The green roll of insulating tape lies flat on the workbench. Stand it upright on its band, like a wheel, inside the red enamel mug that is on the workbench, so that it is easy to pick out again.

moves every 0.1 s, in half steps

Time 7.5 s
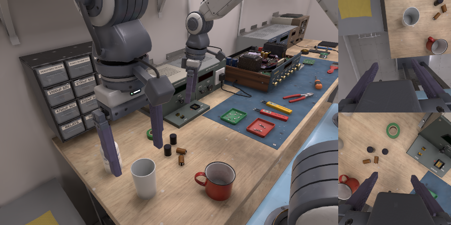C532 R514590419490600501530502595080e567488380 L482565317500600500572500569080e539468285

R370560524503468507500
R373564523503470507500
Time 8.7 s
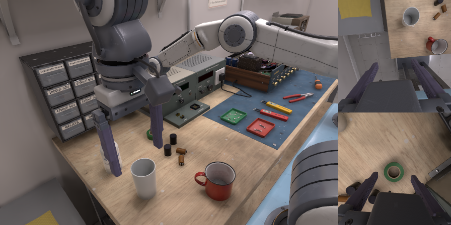C532 R477624425483599500500500600080e543528390 L482565317500600500572500569080e539468285

hold
hold
R500512500
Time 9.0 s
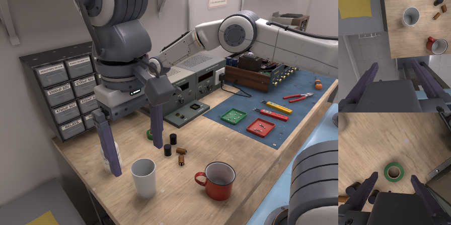C532 R477624425483599500500500600080e543528390 L482565317500600500572500569080e539468285

R499530498
R501554497
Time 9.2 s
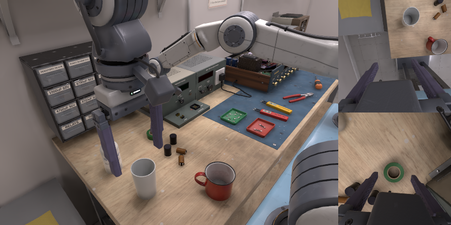C532 R477624425483599500500500600080e542529390 L482565317500600500572500569080e539468285

R500570496
R499566496
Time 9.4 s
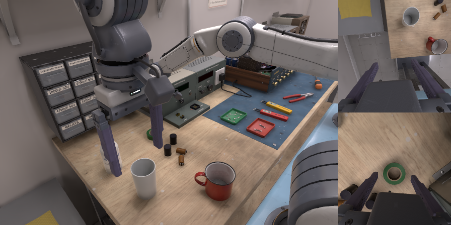C532 R477630425483599500500500600080e542533390 L482565317500600500572500569080e539468285

R497552499
R497530499
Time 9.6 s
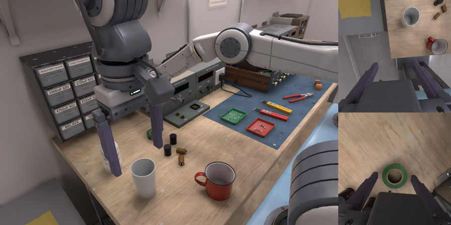C532 R477636425483599500500500600080e541537390 L482565317500600500572500569080e539468285

hold
R500506500
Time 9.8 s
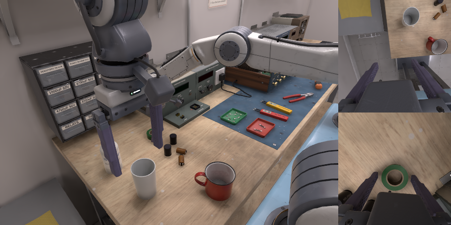C532 R476637425483599500500500600080e541538390 L482565317500600500572500569080e539468285

hold
hold
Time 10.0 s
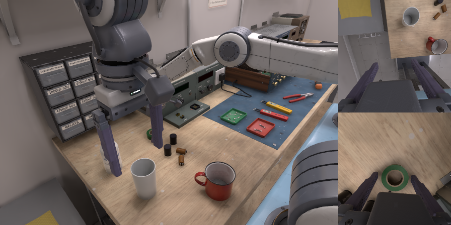C532 R476638425483599500500500600080e541538390 L482565317500600500572500569080e539468285

R500500500500500500460
R500500500500500500460
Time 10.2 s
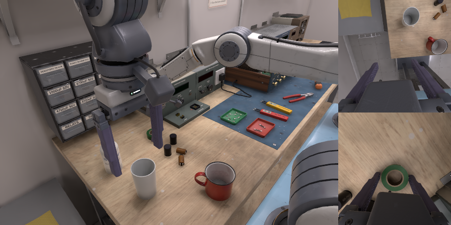C532 R476638425483599500500500600060e541538390 L482565317500600500572500569080e539468285

R500498500500500500460
R500498500500500500490
R500492500500500500490 L501500504
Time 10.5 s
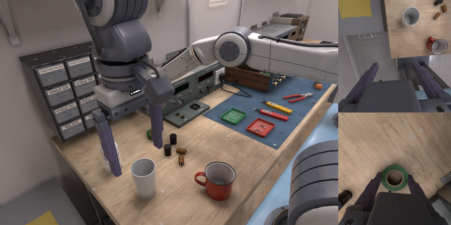C532 R476638425483599500500500600060e541538390 L482565317500600500572500569080e539468285

R500478500500500500490 L506500509501500497500
R503452497499500503500 L510504520500500496496
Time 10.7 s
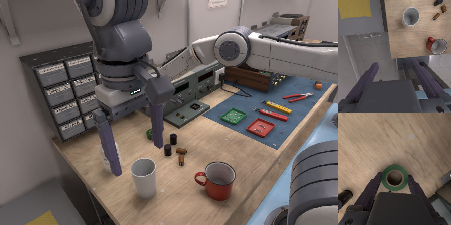C532 R476637425483599500500500600060e541537390 L482565317500600500572500569080e539468285

R506422489496500506500 L516506535501502491500
R517406474488498513500 L525510552503502486497
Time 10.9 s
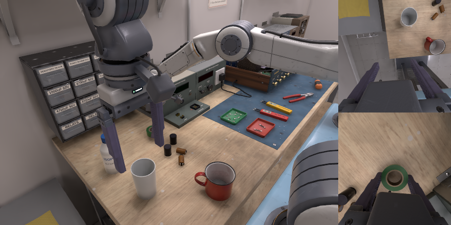C532 R477633425482598500500500600060e542532390 L483565318501600500572499569076e538468285

R533410452480496521500 L532510569504502483500
R545426435473494530500 L538512579504502479496
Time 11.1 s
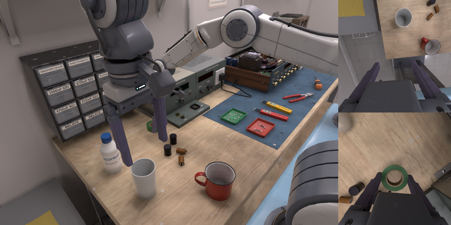C532 R478625422479598497500503600060e545523390 L485566323505600501572496569073e535468287

R553442423470494533500 L540512585504502479500
R555450422469494536500 L542514589504504477495
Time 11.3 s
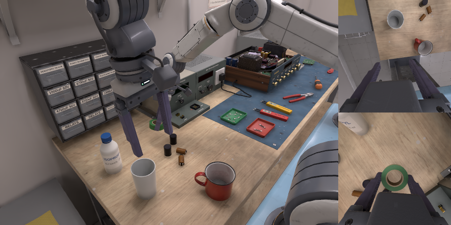C532 R482618415468594487497512599060e550513390 L489567331512599502572490568069e532469291

R557456421467494537500 L543514591506504476500
R557456421468494539500 L543514591506504476496
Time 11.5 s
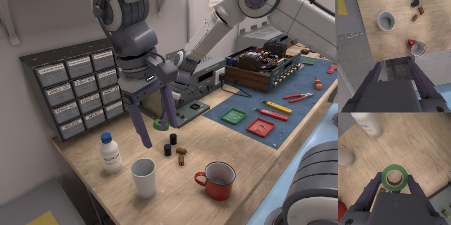C532 R487615409459589479493520598060e554507390 L492568338519598502572484567064e529470295

R557456421468494539500 L542514589506502476500
R555454422470494538500 L542514589506502478496
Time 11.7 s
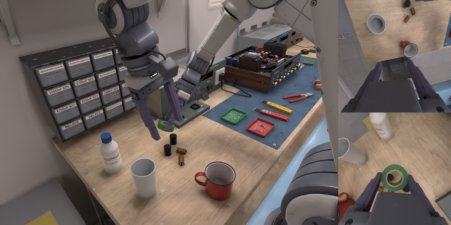C532 R492611402450582470489528595060e559503391 L496570345525597504572479566060e526471299

R555454422468494539500 L542514589506502478500
R556454424468494539500 L542514589504502479497
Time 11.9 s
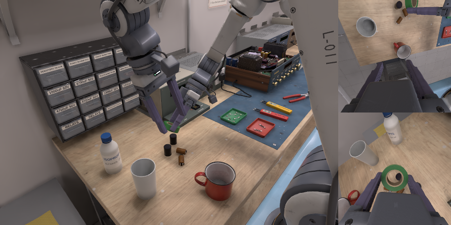C532 R495609398445576465486533593060e562500392 L498570351530595504571475566056e523473304

R556452424469494540500 L541516587504502479500
R556452424469494540500 L542522578505502481500
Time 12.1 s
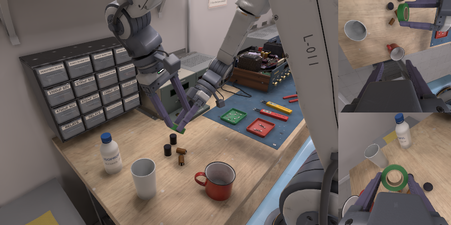C532 R501604390436563456479541589060e565499393 L503572360537593505569469565053e520475309

R556452424471494540500 L539530566504502483500
R556452426470494538500 L537536550504502488497
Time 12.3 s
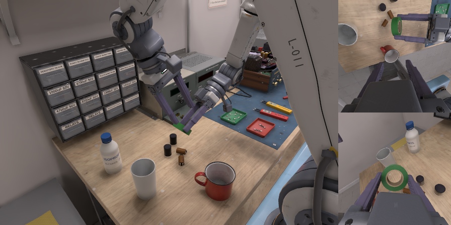C532 R504601385431554452475544586060e567499395 L505573364540591506568466564053e518478313

R555452428471494535500 L536544535503502490500
R549458439474494532500 L530546522
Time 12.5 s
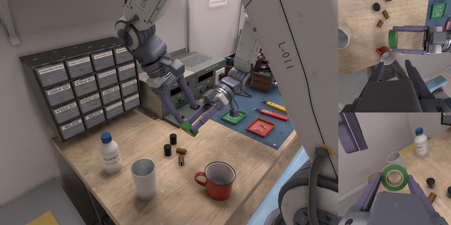C532 R510596378426540446467549581060e569500397 L509577369544589506567462563050e517480316

R537468453480494525500 L529548514
R525480471487496516500 L527548509
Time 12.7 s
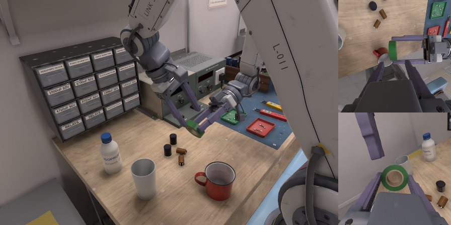C532 R513594374424532443463551578060e569502400 L511580370545589506567461563050e517481318

R513490484 L526548505
R506496493 L522542502
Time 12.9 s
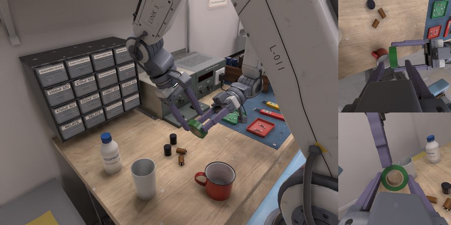C532 R515592372424526441460552575060e569503401 L513585371545589507567461563050e517482320

L516534502
L512522502
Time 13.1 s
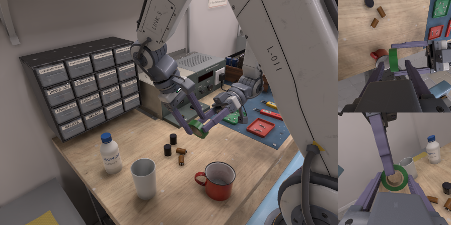C532 R515592371424526441459552575060e569503401 L515588371545589507567461563050e517483322

hold
hold
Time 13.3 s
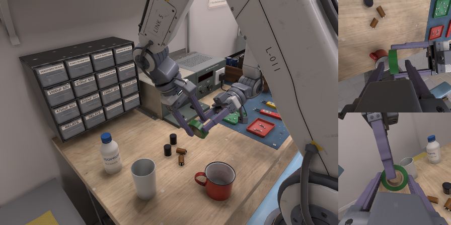C532 R515592371424526441459552575060e569503401 L516590371545589507567461563050e516483322

hold
hold
L499500498500500500460
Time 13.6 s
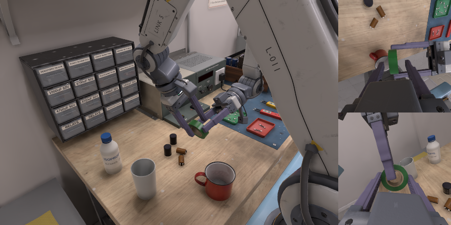C532 R515592371424526441459552575060e569503401 L516590371545589507567461563050e517483322

L499500498500500500460
L500500500500500500460
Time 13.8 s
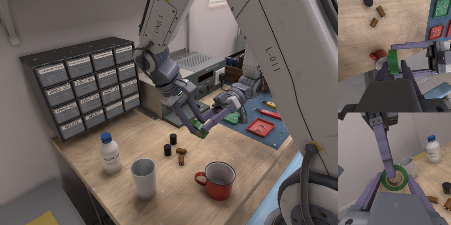C532 R515592371424526441459552575060e570503401 L516590371545589507567461563018e516483322

L501498502500500500482
hold
hold
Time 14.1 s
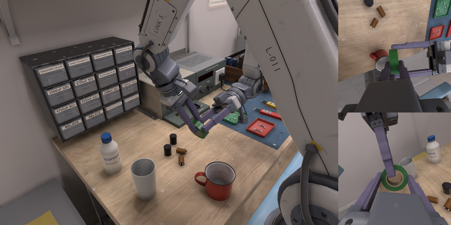C532 R515592371424526441459552575060e570503401 L516590371545589507567461563018e517483322

R499500498500500500520
hold
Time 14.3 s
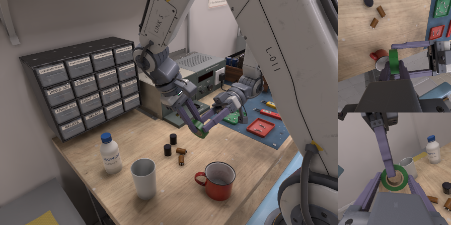C532 R515592371424526441459552575077e570503401 L516590371545589507567461563018e517483322

hold
hold
R506498504
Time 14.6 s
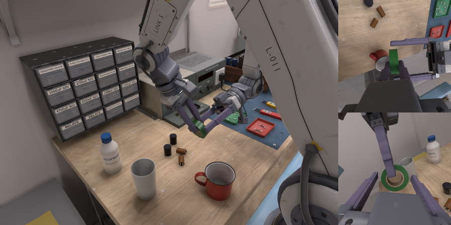C532 R515592371424526441459552575080e569503401 L516590371545589507567461563018e517483322

R513496510
R529490523 L503502497498500501500
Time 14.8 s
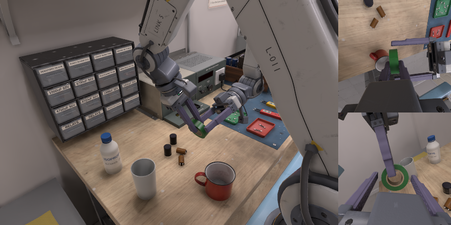C532 R516592372424526441459552575080e570503401 L516590371545589507567461563018e517483322

R550486538 L507508491497500503500
R569482554 L518518480492502512500
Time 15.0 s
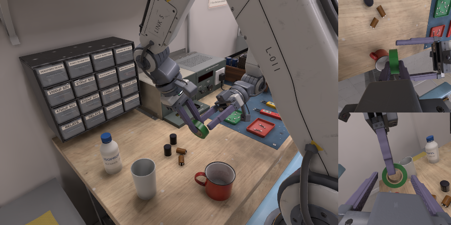C532 R519591374424526441459552575080e573502403 L516590371545589506567462563018e517483322

R585484567 L531528464487504520500
R591486571 L541538451483504526500
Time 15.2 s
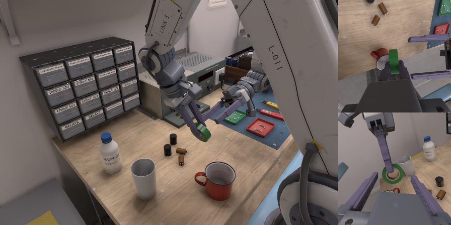C532 R525589379424526441460552575080e580501405 L518592369541591503569467564018e519482322

R590490569 L548546442478506532500
R575492558 L551548439477506535500
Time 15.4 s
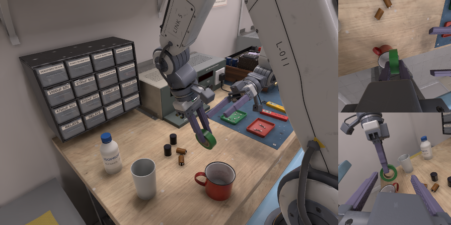C532 R532588385423526441459552575080e587500408 L522596364533594497573476565018e523481322

R556494544 L552548441477506535500
R536496526 L544540448481506529500
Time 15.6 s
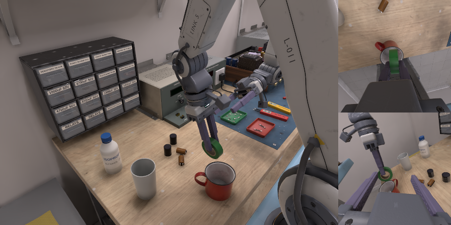C532 R538588389424526441459552575080e591500410 L526600359523597490576488564018e527480323

R519498514 L532530461487504520500
L518518475492504512500
